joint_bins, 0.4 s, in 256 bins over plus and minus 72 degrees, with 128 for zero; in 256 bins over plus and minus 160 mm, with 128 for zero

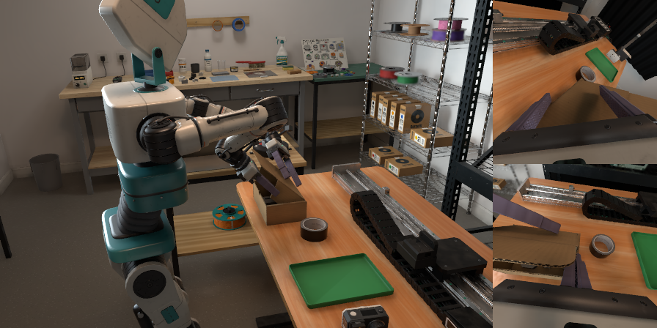R joints 97 -2 -124 107 -131 81 134, 471 -6 134, 66 -12 -74, -20 -98 -1, 2. L joints 70 32 -90 57 -42 55 -40, 585 71 128, 5 -80 -60, -65 -49 58, 122. Torso joints 389. Base. Camera -122 -1246 825, 33 86 -39, 93 -38 -3

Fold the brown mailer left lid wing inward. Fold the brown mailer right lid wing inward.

128 128 128 128 128 128 128 27 127 128 128 128 128 128 127 244 128 128 128 128
